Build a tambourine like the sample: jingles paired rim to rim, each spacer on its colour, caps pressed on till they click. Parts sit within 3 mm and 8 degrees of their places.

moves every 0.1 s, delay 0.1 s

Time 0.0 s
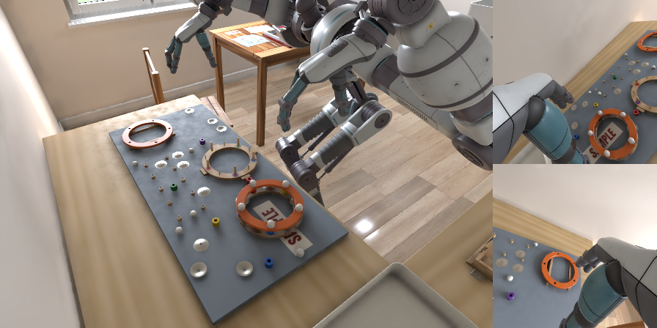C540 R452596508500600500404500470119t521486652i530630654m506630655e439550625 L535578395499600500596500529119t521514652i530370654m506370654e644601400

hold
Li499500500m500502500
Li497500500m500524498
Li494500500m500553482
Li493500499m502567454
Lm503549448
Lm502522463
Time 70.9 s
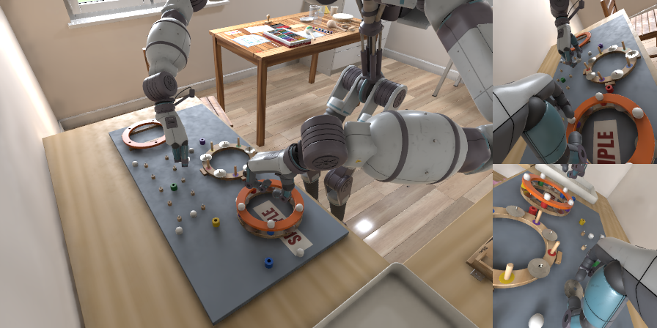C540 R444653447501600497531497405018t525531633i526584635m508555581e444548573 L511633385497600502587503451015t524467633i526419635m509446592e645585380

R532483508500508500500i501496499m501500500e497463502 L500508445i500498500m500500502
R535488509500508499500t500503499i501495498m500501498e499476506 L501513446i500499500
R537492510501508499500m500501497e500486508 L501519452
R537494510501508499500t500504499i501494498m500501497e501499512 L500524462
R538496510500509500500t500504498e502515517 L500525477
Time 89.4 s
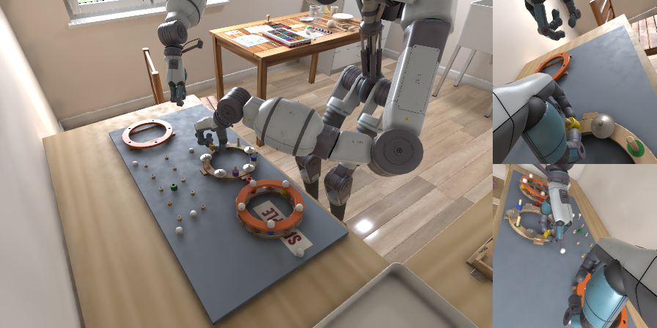C540 R435633510500600497501497400014t524534633i526582635m509554593e462533636 L466654464498600501586503450009t524463633i526423635m509444578e592614405

L483482471500507500500t500503500i499496500m500501503
L476490458500509500500t500501500m500501507
L471496450501510500500m500499508
L471499449501510500500m500500508
L471500449500510500500i500499500m500500507
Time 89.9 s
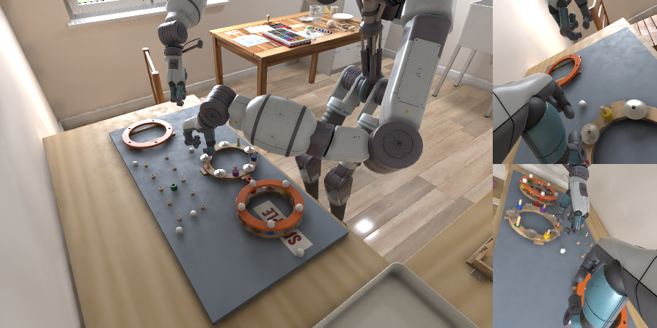C540 R435633510500600497501497400014t524534633i526582635m509554593e462533636 L457646448497600501579503439014t524466633i526419635m509445584e585606399

L471500449499509500500m500501506
L472499452500509500500
L475499456500508500500
L481500467499506500500
L488500479499504500500
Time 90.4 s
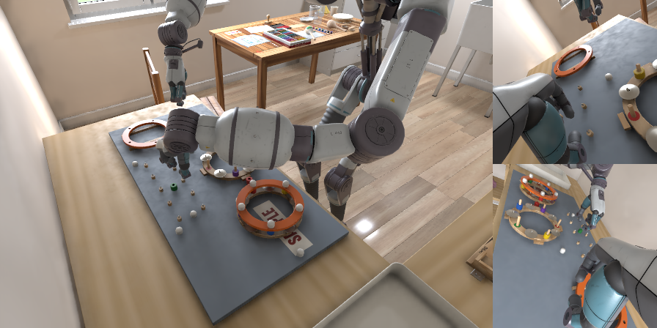C540 R435633510500600497501497400014t524534633i526582635m509554593e462532636 L443646423498600503568504426014t524466633i526418635m509446593e570597400

L494500491499502500500e491492500
L498499496
hold
hold
L501507501
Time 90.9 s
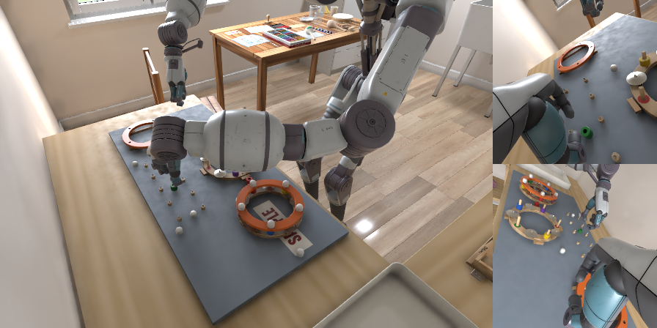C540 R435633510500600497501497400014t524534633i526582635m509554593e462533636 L439646418498600502565503424014t524466633i526418635m509446593e565593400

L502515502
L502525502
L501528501
L501525501
L500517501
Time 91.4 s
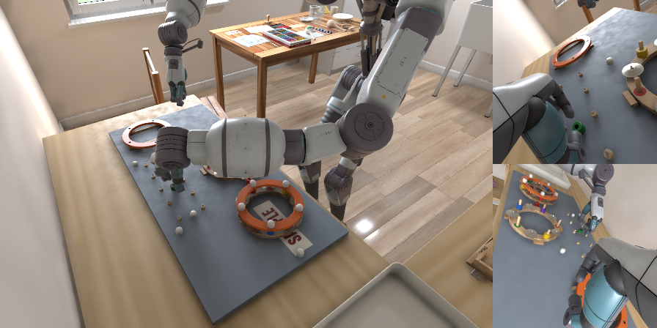C540 R435633510500600497501497400014t524534633i526582635m509554593e462533636 L440655418498600502565503424014t524466633i526418635m509446593e566597403

L500511501
L500507500t500499500i500501500
Lt500495500i501504500
hold
Li500504501
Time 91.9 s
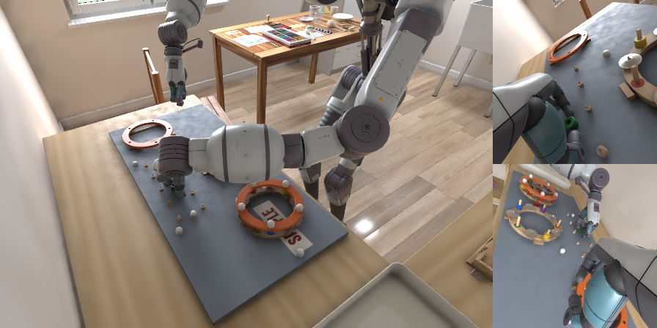C540 R435632510500600497501497400014t524534633i526582635m509554593e462532636 L440660418498600502565503424013t524465633i526419635m509446593e566599405

Li500504501
Li500504501
Lt500498500i501504500
L501503499t500501500i500501500
Lt500499499i500502499m500500498
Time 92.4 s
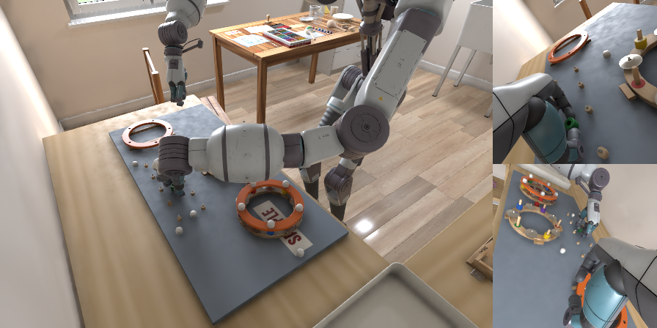C540 R435633510500600497501497400014t524534633i526582635m509554593e462533636 L440660419498600502565503424007t524462633i527423635m509446593e566599405

Lt500497498i500504498m500501496
L501502498
L501500499t501496499i501505499m500500496
R500500500 L501497499m500500496
L500494499m500500496
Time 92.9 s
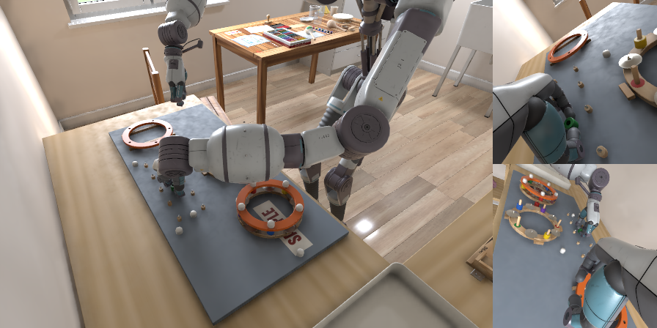C540 R435633510500600497501497400014t524534633i526582635m509554593e462533636 L440660419498600502565503424005t524461632i527424634m509446588e566599404

L500489500500501500500t500498500i500502500m500500496
L502484503500503500500t500499500m500500496
L509477510500507500500m500499498
L516473518500510500500e509493489
L525475528500512500500t500498499m500499501
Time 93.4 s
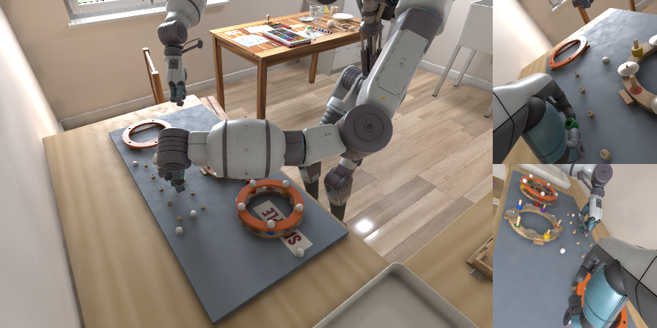C540 R435633510500600497501497400014t524534633i526582635m509554593e462533636 L441653420498600502561503421006t524462633i526425636m509446582e567597402

L532480534501513499500t500497499i500503499
L537487539501514499500i501503498m500500499
L537491539501515499500t501496499i501504498m500500497
L537495541501515499500e515506496
L537497541501514499500t501495498i501504498m500499497e514505497
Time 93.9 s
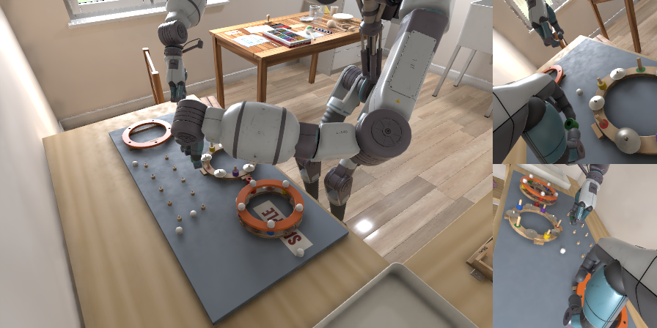C540 R435633510500600497501497400014t524534633i526582635m509554593e462532636 L457644437498600502542503409006t524462633i527425635m509445582e576598398

L537499541501514499500e513506498
L538500541501514499500t501494498i501505498
L538501541501514498500
L537500540501514499500
L534501538501513499500
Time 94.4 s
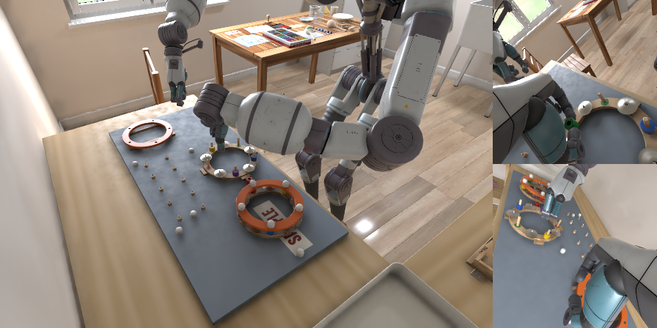C540 R435633510500600497501497400014t524534633i526582635m509554593e462533636 L476643458498600502518502402006t524461633i527425635m509444579e583602397

L531504533501512499500
L520506522501508499500
L510509512500505499500
L503508504t501495498i500505498
L501503501501501499500t501497499i500503499
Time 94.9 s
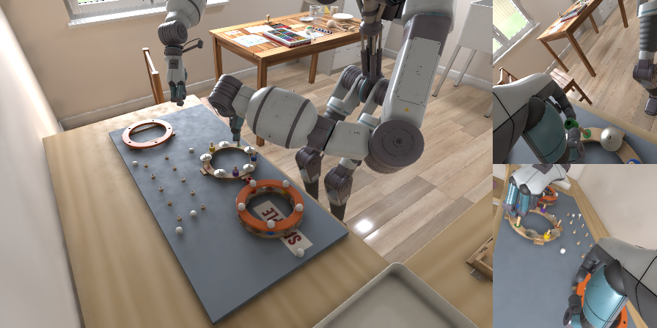C540 R435633510500600497501497400014t524534633i526582635m509554593e462532636 L489645471499600502501502400006t525461633i527425635m509444579e586605399

Lt501498500m500501502
L500500500m500501503
Lt500498499m500501504
L500502500
L501503500
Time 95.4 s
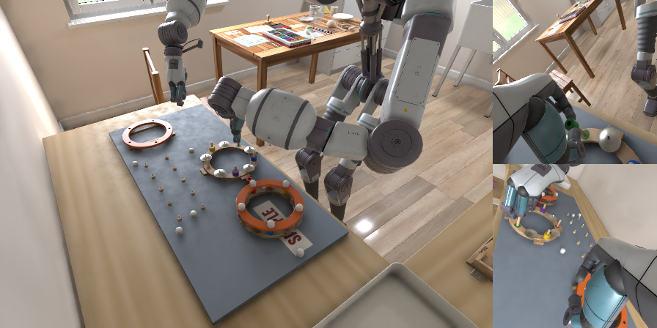C540 R435633510500600497501497400014t524534633i526582635m509554593e462532636 L489646472500600503500503400006t525462633i527425635m509445582e585606399

L501504500
L500504500
L500504500
L500505500
L500508500
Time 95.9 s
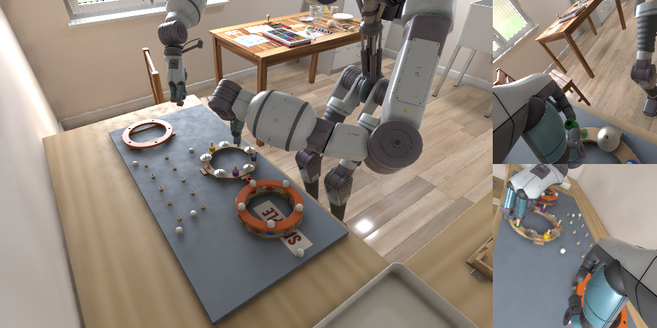C540 R435633510500600497501497400014t524534633i526582635m509554593e462532636 L489648472500600503501503400006t525462633i527425635m509445583e586606399

L500512500
L500515500
L500516500
L500514500
L500510500
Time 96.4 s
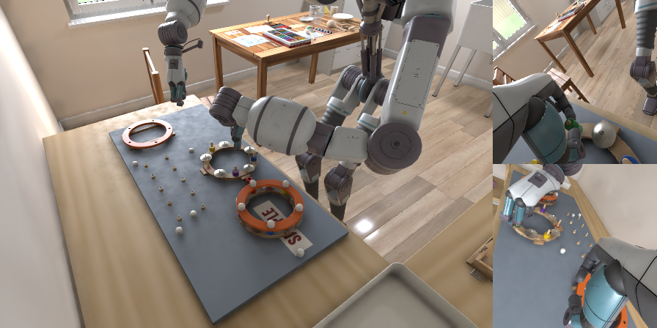C540 R435633510500600497501497400014t524534633i526582635m509554593e462532636 L489654472500600503501503400006t525462633i527425635m509445583e587608401

L500505500
hold
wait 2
Lt500499500i500501500
L500500500500499500500t500499500i500501500
Lt500501500i500499500
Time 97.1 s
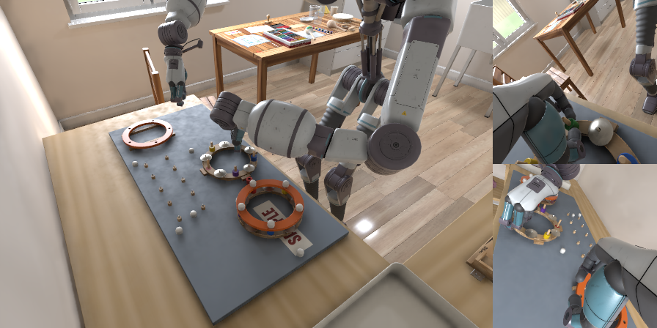C540 R435633510500600497501497400014t524534633i526582635m509554593e462532636 L489657472500600503501503400006t525462633i527425635m509445583e587609402

L500498500
L500492500t500502500i500499500
L500486500500499500500i500498500
L500483500500495500500t500504500i499496500e502493493
L501484498500491500500t500501500i500498500
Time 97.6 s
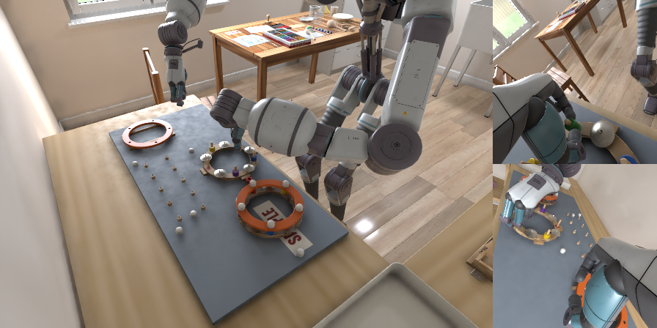C540 R435633510500600497501497400014t524534633i526582635m509554593e462532636 L489654472500600503502503400009t525464633i527423636m509445583e587608401

L502486494500486500500t500503500i499496500m500501505
L503488490500483500500t500501500m500500507
L503490487500481500500m500500507
L504492485500480500500t500499500m500500505
L504495484500480500500
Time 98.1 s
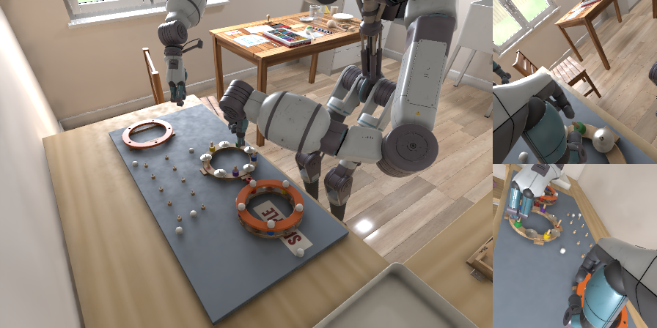C540 R435633510500600497501497400014t524534633i526582635m509554593e462532636 L490647468499600502526503404014t524466633i526418636m509446589e595607396

L504496483500480501500
L504497483500480501500m500500501
L505498484500481500500
L505499484500481500500
L504499484500480501500
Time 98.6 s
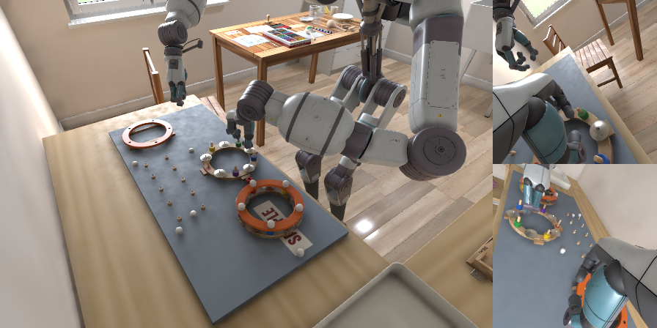C540 R435633510500600497501497400014t524534633i526582635m509554593e462532636 L492645460499600502559502419013t524466633i526418636m509446593e608607393

L504499483500480501500
L504499483500481500500
L504500483499481500500
L504501484499480500500
L505500484499480501500
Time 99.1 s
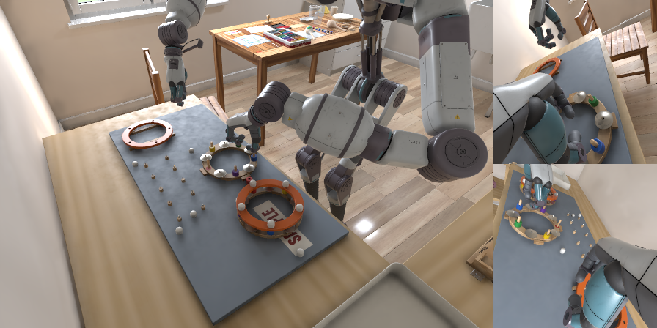C540 R435633510500600497501497400014t524534633i526582635m509554593e462532636 L494644451498600502583503444013t524466633i526418636m509446593e619608393

L505500484500480501500
L504500484500481500500
L504501483499481500500
L504500483499480500500
L504500483499480500500
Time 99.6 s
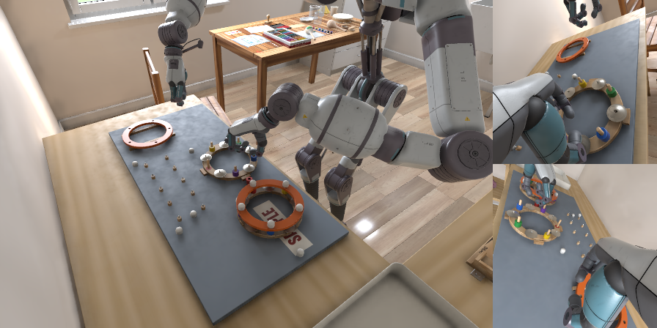C540 R435633510500600497501497400014t524534633i526582635m509554593e462532636 L496644442497600501597503476013t524466633i526418636m509446593e628610395

L504500484499481500500
L504500484499481500500
L504501484499480500500
L504501484499480500500
L504501484499480500500
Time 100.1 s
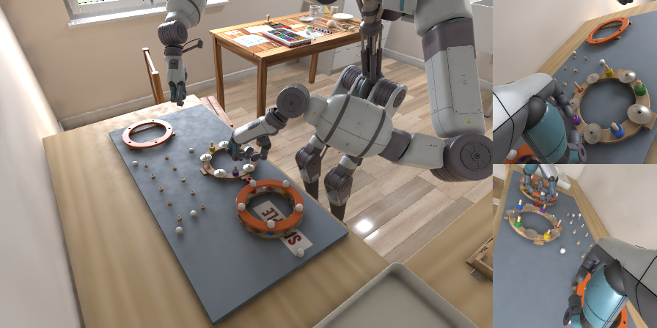C540 R435633510500600497501497400014t524534633i526582635m509554593e462532636 L498644433497600500599503512013t524466633i526418636m509446593e633615399

L504500484499481499500e500508508
L504502485499482499500
L503504487499483499500
L502506492499487499500
L501504496499492500500
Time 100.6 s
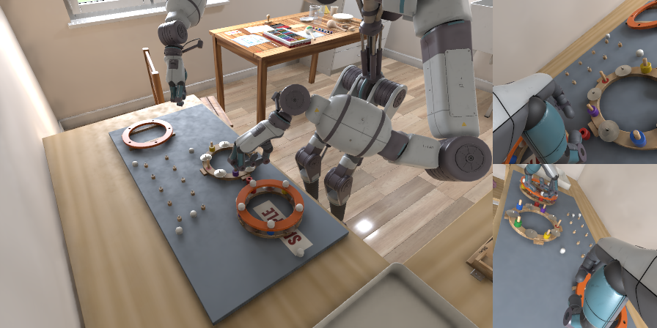C540 R435633510500600497501497400014t524534633i526582635m509554593e462532636 L501645425497600499590503544013t524466633i526418636m509446593e633619405

L500503499499496500500
hold
hold
L500500500
L500501500
L499507500
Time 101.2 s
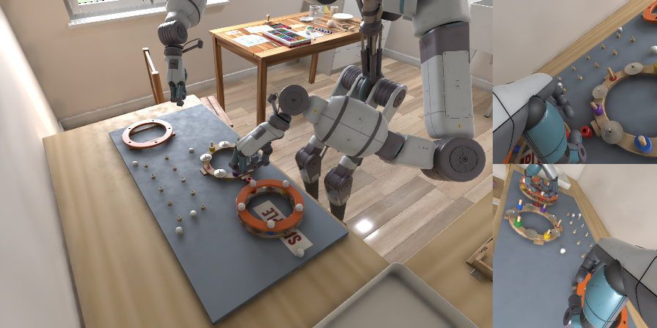C540 R435633510500600497501497400014t524534633i526582635m509554593e462532636 L501646424498600498586503551013t524466633i526418636m509446593e633621407

L498515501
L498524501
L498528501
L499524500
L500517500
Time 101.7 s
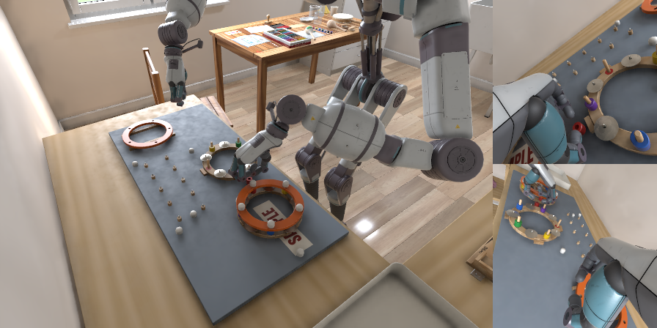C540 R435633510500600497501497400014t524534633i526582635m509554593e462532636 L500655425498600499586502551013t524466633i526418636m509446593e634623409

L501511500e503500500
L500508500t500499500i501502500
Lt500495500i501505500
hold
Li500505500
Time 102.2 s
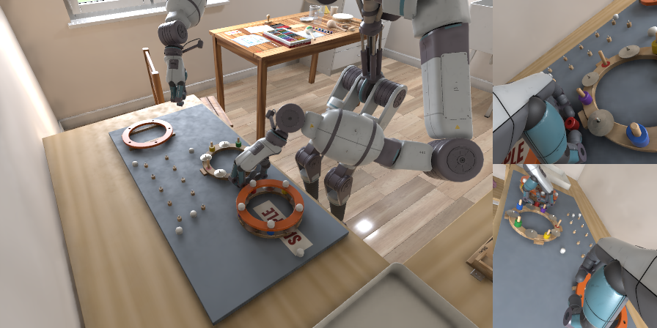C540 R435633510500600497501497400014t524534633i526582635m509554593e462533636 L500660424497600498586503551011t524465633i526419635m509446593e635624410

Li500505500
hold
Lt500502499i500501499
Lt500500498i500502498m500500497
Lt501497498i501504498m500501496
